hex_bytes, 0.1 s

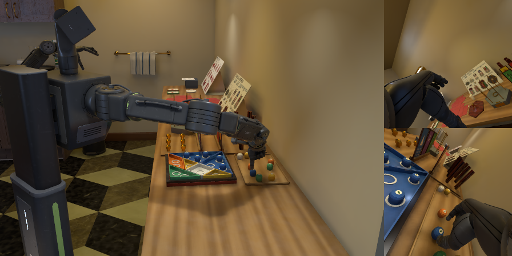R 235 552 1239, 1 100 5, 25 -5 97, 23, tips 13 15 104, 13 64 105, 5 37 62, -8 34 55, -18 33 50. L -510 208 1728, 57 76 30, -67 64 -36, 81, tips 13 10 103, 18 -89 104, 3 -90 105, -11 -90 102, -24 -88 86. Base. Camera 606, 0 31 95, 100 0 0

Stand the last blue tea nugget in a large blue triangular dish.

7FF7FD80A800800800B7F800800800800800800800800800800800800800800800800800800800800800000800800800800800800800800800800800800800800800800800800
